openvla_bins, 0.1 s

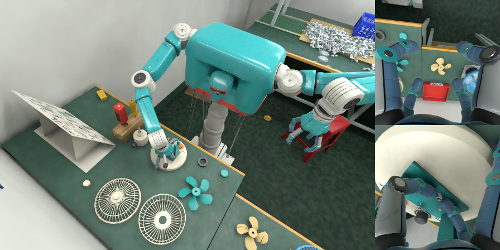R -106 149 988, 7 43 90, -83 -48 29, 14, tips 0 -14 111, 90 0 114, 0 14 111, -91 0 113. L 398 50 685, -8 62 78, 95 -19 24, 72, tips 0 42 123, 43 0 123, 0 -43 123, -43 0 123. Base. Camera 901, 8 -62 -78

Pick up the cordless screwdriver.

128 128 128 128 128 128 33 128 128 128 130 128 127 128 128 128 128 128 128 128 128 128 128 128 128 144 128 128 128 128 128 128 128 128 128 128 128 128 128 128 128
